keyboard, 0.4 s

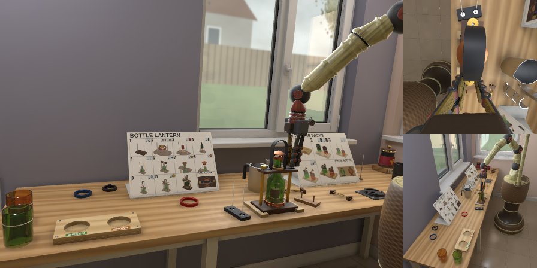R 396 281 1153, -1 100 1, -45 -1 90, 23. Base. Camera 486, 1 16 99, 100 -6 0

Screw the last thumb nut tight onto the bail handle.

> e18 z15
